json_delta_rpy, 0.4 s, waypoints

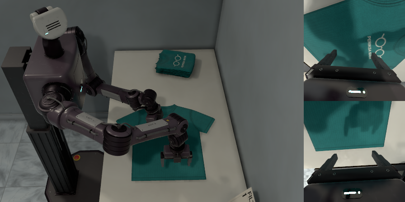R 553 -255 121, 0 0 -100, 100 1 0, 110. L 479 -16 87, 20 -13 -97, 31 95 -6, 110. Base. Camera 437 -1040 1402, 1 68 -73, 100 -3 -1

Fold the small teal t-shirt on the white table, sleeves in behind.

{"right": {"position": {"x": 0.2, "y": 0.1, "z": 0.2}}, "left": {"position": {"x": 70.7, "y": 79.0, "z": -0.2}, "rotation": {"roll": 9.4, "pitch": 0.2, "yaw": -28.3}}}
